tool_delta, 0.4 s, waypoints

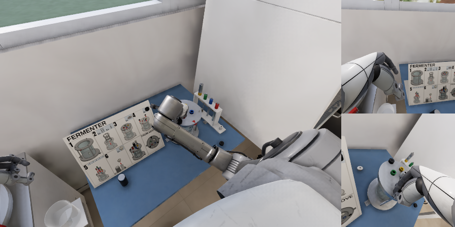R 39 649 534, -1 100 0, 47 0 88, 3, tips 18 43 132, 24 52 131, 11 72 137, -11 46 61. L -433 497 208, 40 82 41, 72 0 -70, 18, tips 16 -27 122, 18 -75 123, 7 -47 80, -11 -43 71. Base. Head -34 48. Camera 1617, 1 75 67, 100 -1 0

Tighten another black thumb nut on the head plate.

R490504500499498503497t501509497i500501501m496490497r500499500 L501502499500500500499t500499500i500500500m500500500r500499500 E500500
